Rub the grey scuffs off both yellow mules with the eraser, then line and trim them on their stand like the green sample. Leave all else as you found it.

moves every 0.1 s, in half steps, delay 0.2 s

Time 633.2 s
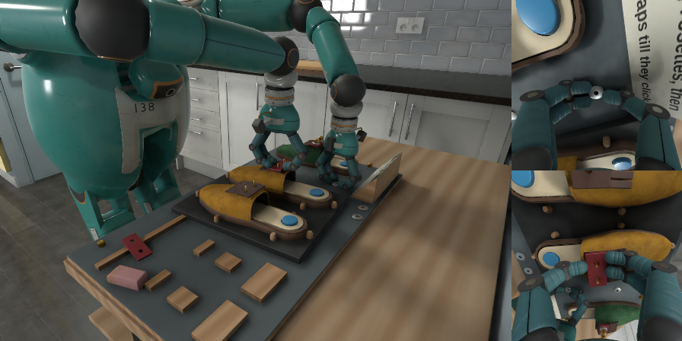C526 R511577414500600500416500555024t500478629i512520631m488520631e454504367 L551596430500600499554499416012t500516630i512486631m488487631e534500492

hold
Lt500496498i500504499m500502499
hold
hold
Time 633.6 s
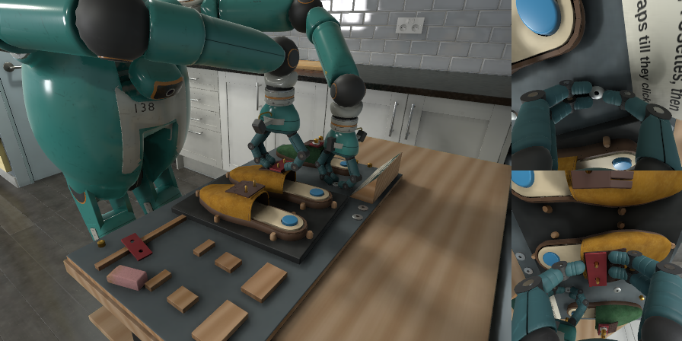C526 R511577414500600500416500555030t500476629i512523631m488524631e454504367 L551596430500600499554499416012t500516629i512486630m488488630e534500492

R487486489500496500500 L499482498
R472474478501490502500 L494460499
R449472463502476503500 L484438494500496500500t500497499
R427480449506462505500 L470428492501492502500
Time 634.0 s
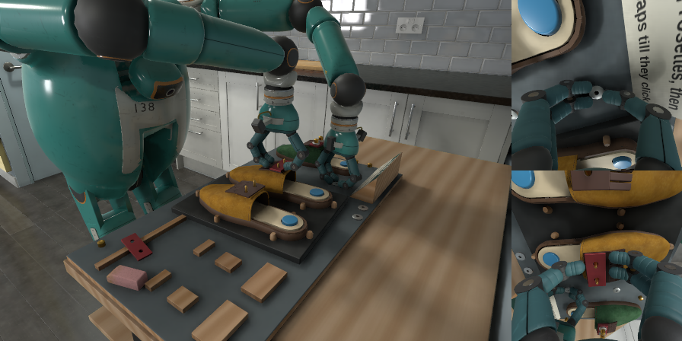C526 R509575412500600500415500553031t500476629i512523630m488524630e452502364 L551593430500600499554499416012t500516629i512486631m488488630e534497493

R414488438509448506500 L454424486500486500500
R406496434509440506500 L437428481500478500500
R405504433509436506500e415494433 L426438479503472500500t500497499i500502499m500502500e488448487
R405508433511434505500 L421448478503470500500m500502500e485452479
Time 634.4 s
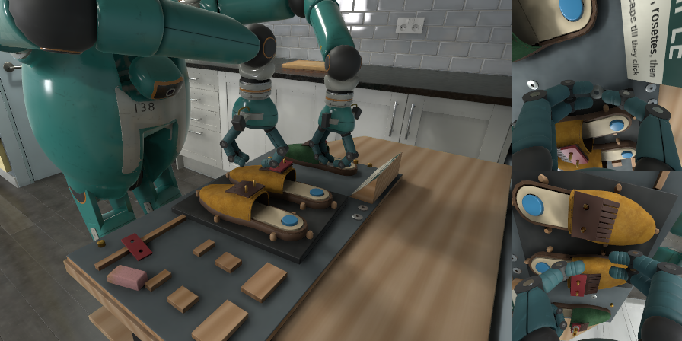C526 R493571400496600505403495522031t500476629i512523630m488524630e437500348 L543578428500600499561499421008t500514629i512489630m488489629e533486495

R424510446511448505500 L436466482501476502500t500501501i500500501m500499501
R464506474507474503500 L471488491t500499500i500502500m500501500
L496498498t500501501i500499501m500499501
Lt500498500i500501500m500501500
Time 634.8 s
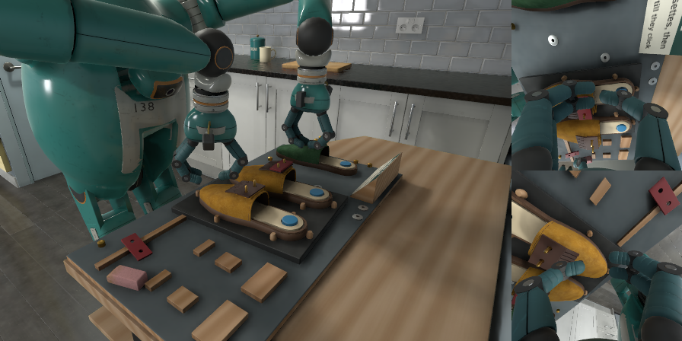C526 R474573388490599510402492481031t500476629i512523630m488524630e422500338 L528568423500600500575500434006t500513629i512490630m488490630e531479491

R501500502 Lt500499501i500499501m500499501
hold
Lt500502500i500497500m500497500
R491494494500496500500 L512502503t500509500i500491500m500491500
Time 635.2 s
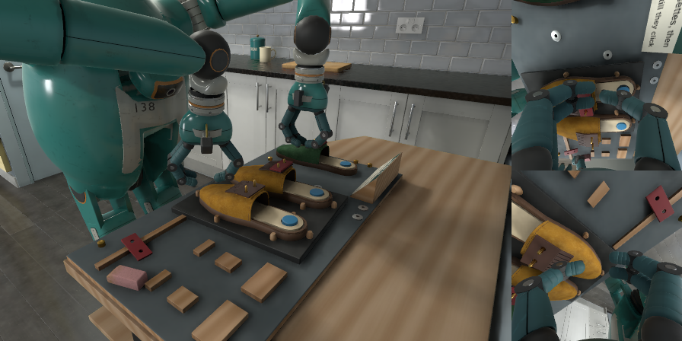C526 R474572388489599510403491479031t500476629i512523630m488524630e422500338 L528568423500600500575500434004t500512629i512490631m488490630e531479491

R478484483503490500500 L526504509
R458490469506478501500 L535532512500498500500i500493500
R439506455508462501500 L540568511
R427522446513452501500 L533584508
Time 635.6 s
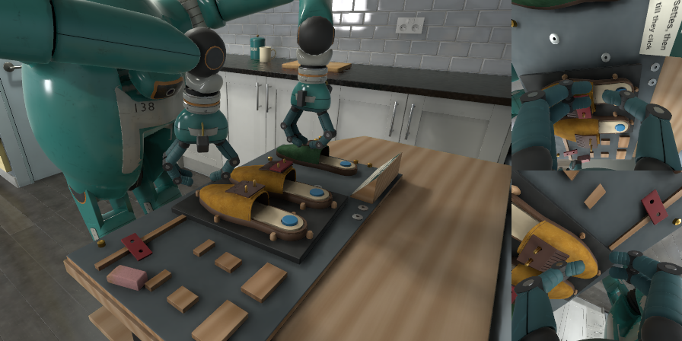C526 R471570386489599511404492474031t500476629i512523630m488524630e417498336 L532569424500600500575500434019t500519629i512483631m488483630e531482492

R422532443514448500500 L521576505
R426542447512450499500 L510556503
R436546455510458500500 L504534502
R454546466507470500500 L501516502
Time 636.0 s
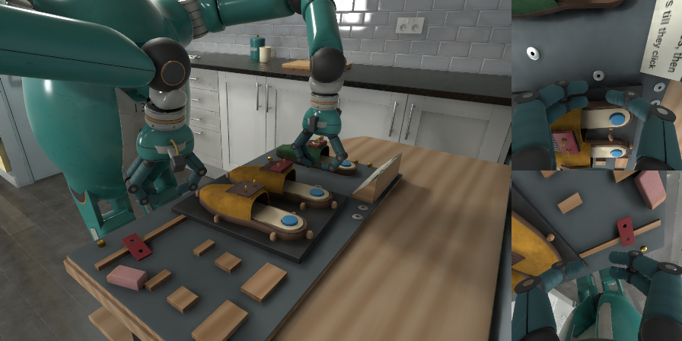C526 R455576374484597515420496441031t500476629i512523630m488524630e399501330 L538586426499600500575501434023t500521629i512481631m488481630e533492490

R472542478504482499500 L500506500
R484532487503490500500
R494522495
R497512500
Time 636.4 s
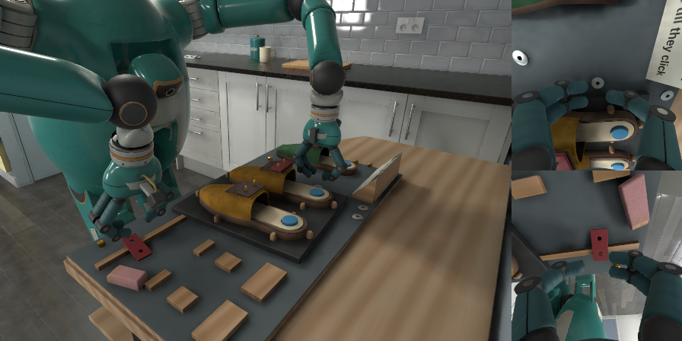C526 R446585368480597517433500426031t500476629i512523630m488524630e392504330 L538589426500600500575500434023t500521629i512481631m488481630e533493490

hold
R500500500
hold
hold
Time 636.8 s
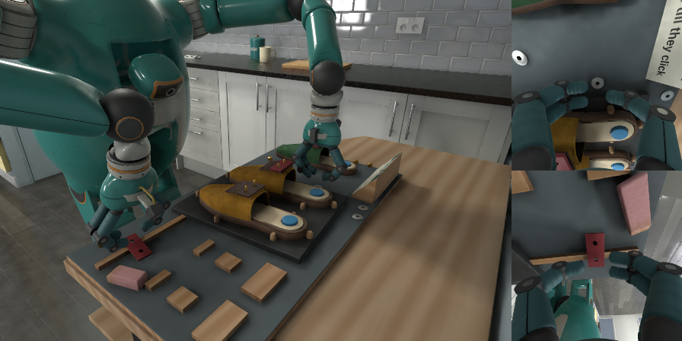C526 R445587367480596517434500425031t500476629i512523630m488524630e392505330 L538589426500600500575500434023t500521629i512481631m488481630e533493490

R501508502e506498501 L500508500
R500518503501502502500 L500520500
R500524503 L501528502
R498528501498502501500 L501528502
R500522500 L500522500
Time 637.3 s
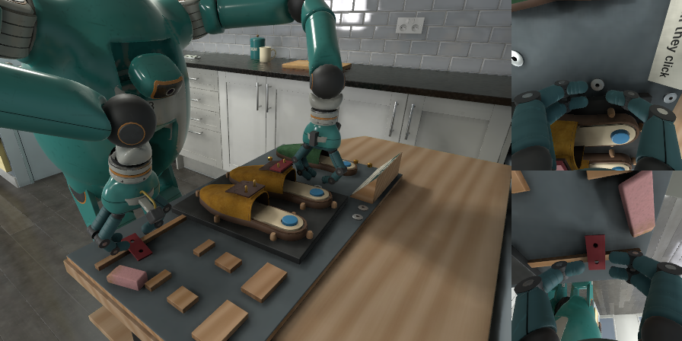C526 R445591368479596518433499426031t500476629i512523630m488524630e394506330 L538593427500600500575500434023t500521629i512481631m488481630e533495489

R500516500500500500500 L500516500
R500510500 L500510500
hold
hold
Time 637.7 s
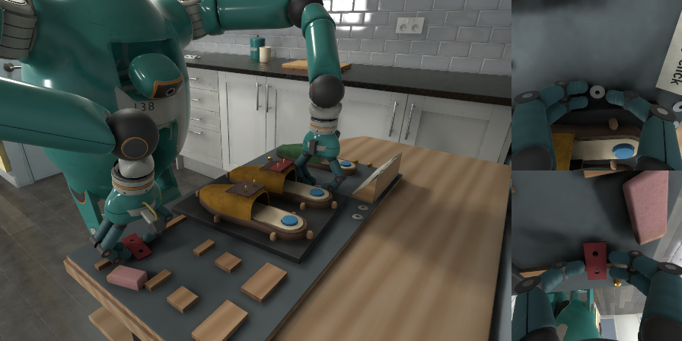C526 R445594368479596517433499426031t500476629i512523630m488524630e395509330 L539596426500600500575500434023t500521629i512481631m488481630e533498489

Rt500506500i500495500m500495500 L500502500
L500504500
hold
Rt500500501i500495500m500496501
Rt500499500i500499499m500499500 Lt500500501
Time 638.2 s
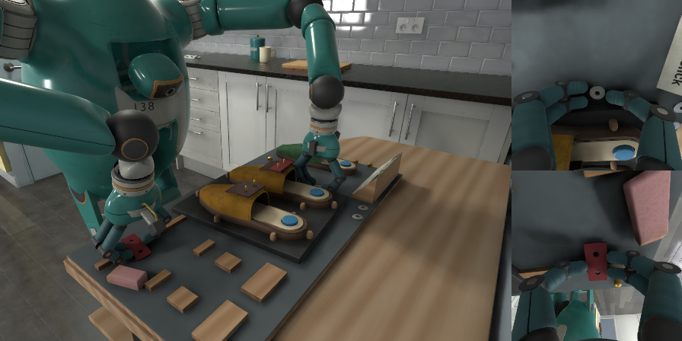C526 R445594368479596517433499426023t500480629i512520631m488520630e395509330 L539596426500600500575500434023t500520629i512481630m488481630e533498488

Rt500500499i500498499
Ri500499499 Lt500495501i500504501m500504501
Rt500503499i500498499m500498499 L500502500m500505500
R502498499 Lt500495500i500505500
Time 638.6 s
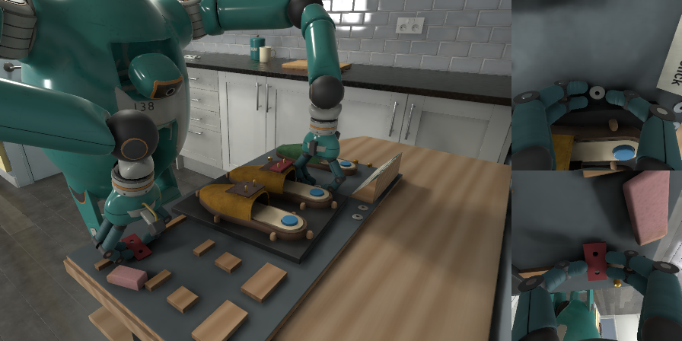C526 R445594368479596517433499426023t500479629i512519630m488520630e395509330 L539596426500600500575500434022t500520629i512481630m488481630e533498488

R502496499 L500502500t500496500i500505500m500505500
R500494500 Li500505500m500505500
R500488500 Lt500497500i500505500
R500484500 Lt500501499i500501499m500500499
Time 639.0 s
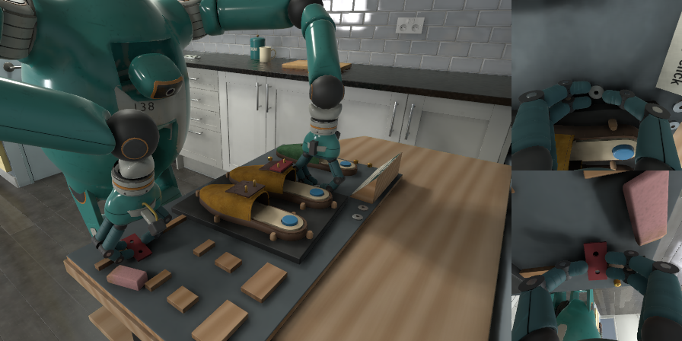C526 R445594368479596517433499426022t500480629i512519630m488519630e394508330 L539596426500600500575500434012t500515630i512485631m488487631e533498488

R500488500 Lt500499498i500502498m500501499
Li500502498
Lt500497499i500503499m500502499
hold
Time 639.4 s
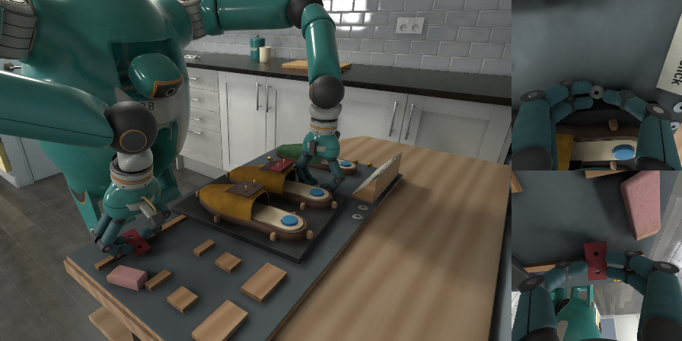C526 R445592368479596517433499426022t500480629i512519630m488519630e394507330 L539596426500600500575500434012t500516629i512486630m488488630e533498488

hold
L500500500
L500498500
L500494500
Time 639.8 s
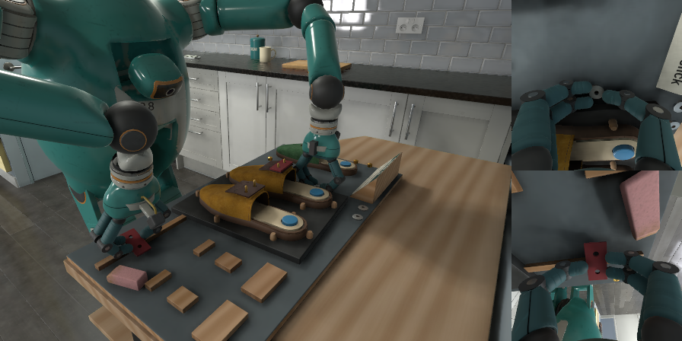C526 R445592368479596517433499426022t500480629i512519630m488519630e394507330 L539596426500600500575500434012t500516629i512486631m488488630e533498488

L500490500
L500492500
hold
hold
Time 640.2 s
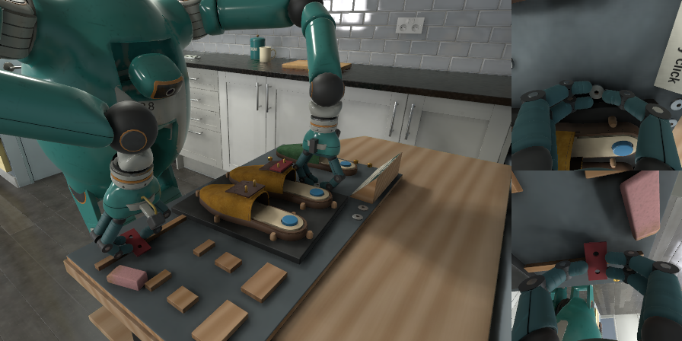C526 R445592368479596517433499426022t500480629i512519630m488519630e394507330 L539595426500600500575500434012t500516630i512486631m488488630e533497489

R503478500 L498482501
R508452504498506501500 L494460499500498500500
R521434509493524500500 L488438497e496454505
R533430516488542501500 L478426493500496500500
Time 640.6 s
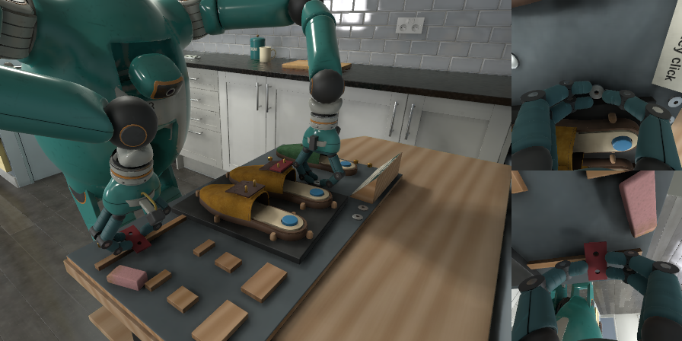C526 R446586368480596517431498427022t500480629i512519630m488519630e394504330 L538590426500600500576500435012t500516630i512486631m488488630e533494490

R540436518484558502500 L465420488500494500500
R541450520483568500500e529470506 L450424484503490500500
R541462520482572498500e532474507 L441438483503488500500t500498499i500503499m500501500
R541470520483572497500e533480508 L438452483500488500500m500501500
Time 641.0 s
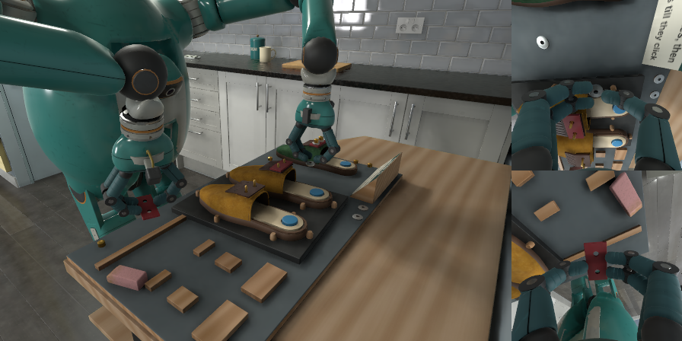C526 R454573372486598512408491462022t500480629i512519630m488519630e398498330 L530573424500600500579500439008t500514629i512488630m488490629e531482490

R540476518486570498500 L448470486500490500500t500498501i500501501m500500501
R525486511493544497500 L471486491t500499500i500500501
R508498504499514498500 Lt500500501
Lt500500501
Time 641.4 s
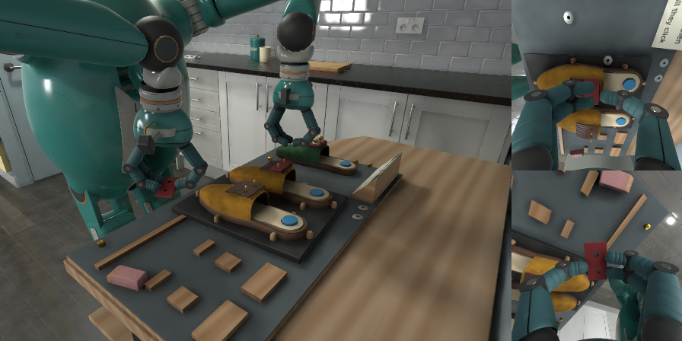C526 R462568375492599507401492508022t500480629i512519630m488519630e405494332 L520566421501600500583499444005t500512629i512489630m488490630e529477487

hold
R504496502500500500500 L499502506t500506500i500494500m500493500
R515484507500504500500 L501510522t500508500i500491500m500491500
R529476514497510500500 L506518540i500492500
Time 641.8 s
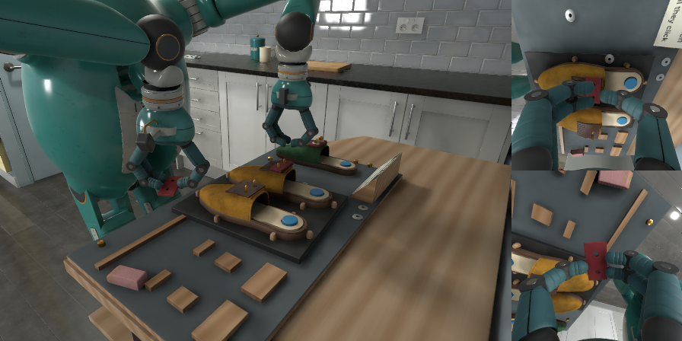C526 R462567375493600507401492509022t500480629i512519630m488519630e405494332 L520566421501600500583500444007t500513630i512488631m488489630e529477488

R549476524496520498500 L507526559
R570480533496530498500 L509536572502500499500t500502500
R582488540493538497500 L510542579
R584496538493540497500 L509548582
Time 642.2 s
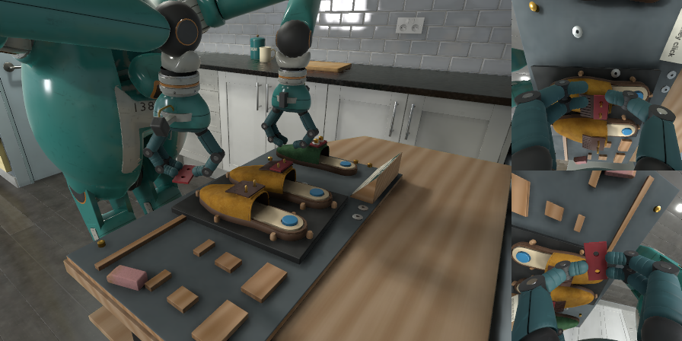C526 R473562380495600505403494523022t500480629i512519630m488519630e415493336 L521572433501600500583499444022t500520629i512481631m488481630e531478497

R578502538495538496500 L509550572501500502500
R569506532495534493500 L506550557
R553510523497524495500 L502546538e503516515
R538512515498516497500 L501538522502500499500
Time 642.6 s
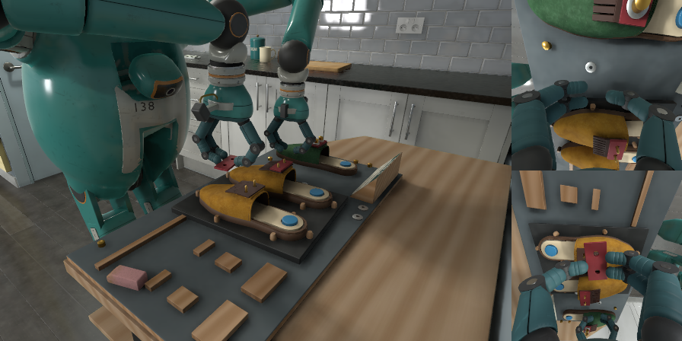C526 R490563388499600501414498550022t500480629i512519630m488519630e431494344 L523583449500600501583500444023t500521629i512480631m488481630e533483509

R521512509499508498500 L501526509
R509510506 L501516504
R503506500 L500506500
hold
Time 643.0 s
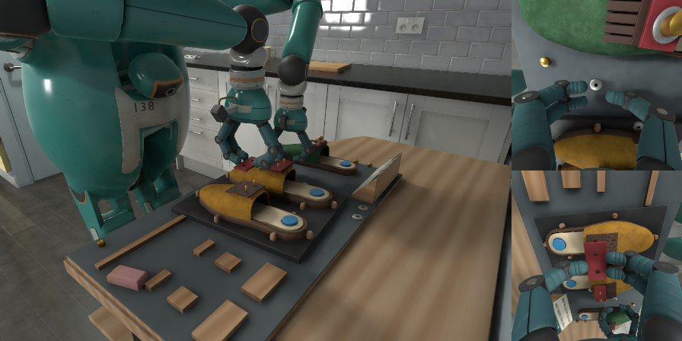C526 R496565390500600500418500557022t500480629i512519630m488519630e436496348 L523589452501600502583500444023t500521629i512480631m488481630e533485509

hold
hold
R500520500500504500500 L496512498
R500538500500506500500 L493522497498498501500
R500538500 L494528499
